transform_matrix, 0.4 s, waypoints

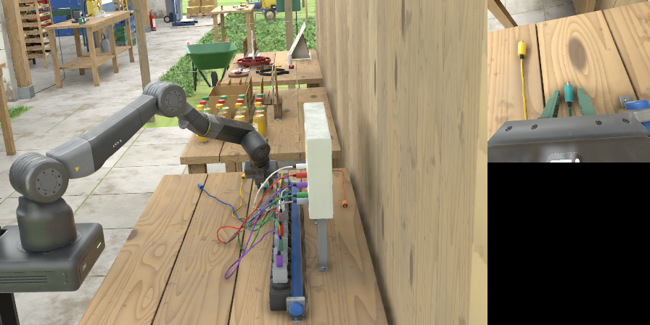R 612 606 16, 6 57 -82, 99 -11 0, 33. Base. Camera 742 -1509 794, -9 95 -31, 100 7 -7
matrix: 0.094 0.994 0.063 0.612 0.813 -0.114 0.572 0.606 0.575 -0.002 -0.818 0.016; gripper: 0.033
base: 0.000 0.000 0.000

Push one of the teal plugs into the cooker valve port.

matrix: 0.094 0.994 0.063 0.612 0.813 -0.113 0.571 0.606 0.575 -0.002 -0.818 0.016; gripper: 0.000
